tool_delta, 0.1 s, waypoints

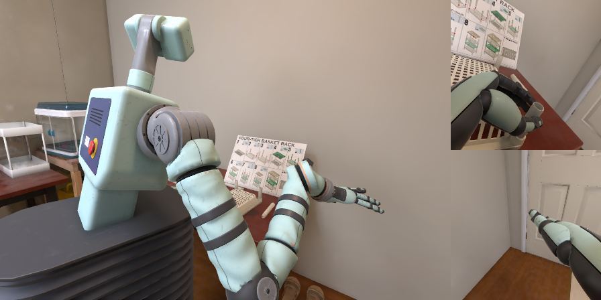R 356 306 590, 39 71 59, 87 -9 -48, 25, tips 47 87 63, 23 121 82, 4 129 86. L 21 430 794, 75 30 -59, -64 7 -77, 15, tips 12 -22 105, 20 -51 106, 6 -50 106. Base. Camera 1109, 0 24 97, 100 -2 0

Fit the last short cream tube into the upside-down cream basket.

R494426546508485476501t500500500i500500500m500500500 L497503490500500500520t500511500i499487500m500486500 B500500500
